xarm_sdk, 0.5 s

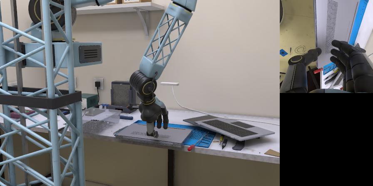R 408 -248 72, 57 0 -82, 82 0 57, 28, tips 0 -27 176, 30 24 178, 0 24 178, -30 25 178. Camera -780 -683 458, 90 39 -17, 40 -92 -1
arm.set_servo_cartesian([408.1, -248.0, 72.3, 145.4, 0.0, 90.3])
arm.set_gripper_position(155)
arm.move_thumb(0.0, -27.1, 175.6)
arm.move_index(30.3, 24.1, 177.7)
arm.move_middle(0.0, 24.0, 177.7)
arm.move_ring(-30.3, 24.6, 178.0)

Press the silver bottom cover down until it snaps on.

arm.set_servo_cartesian([452.1, -222.6, 71.4, 163.2, 0.1, 90.2])
arm.set_gripper_position(157)
arm.move_thumb(0.0, -27.0, 175.7)
arm.move_middle(0.0, 23.3, 177.7)
arm.move_ring(-30.3, 23.8, 178.0)
